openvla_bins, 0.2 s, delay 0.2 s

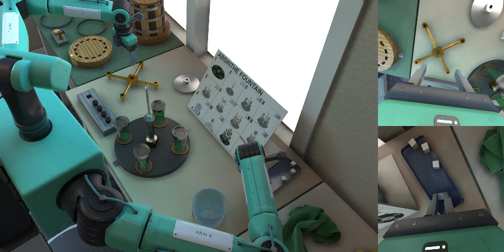R 256 199 1346, 32 54 78, 30 73 -62, 15. L -249 -281 1558, -1 65 76, 62 60 -50, 74. Base. Camera 1174, 1 -65 -76

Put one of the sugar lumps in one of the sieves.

128 120 119 128 129 130 29 128 128 128 128 128 128 171 128 128 128
